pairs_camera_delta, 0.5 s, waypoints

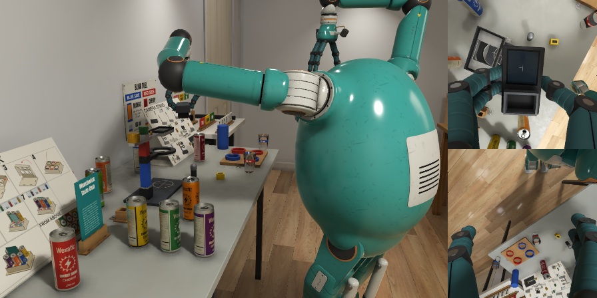R 368 -299 1384, 0 97 26, -77 17 -62, 126, tips 0 -75 146, 12 74 147, -12 74 147. L -148 -160 1389, -1 87 49, 100 -3 8, 45, tips 0 31 144, 12 -31 146, -12 -32 146. Base. Camera 523, 0 -97 -25

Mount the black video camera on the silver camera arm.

R: position x=+0 y=+0 z=+0 | L: position x=-126 y=+27 z=+4 rotation rx=-0.8 ry=+19.4 rz=+5.6 grip=-15 thumb thumb_x=+0 thumb_y=-40 thumb_z=-20 index index_x=+0 index_y=+33 index_z=-12 middle middle_x=+0 middle_y=+33 middle_z=-12 | base forward=+0 left=+0 turn_left=+0.0
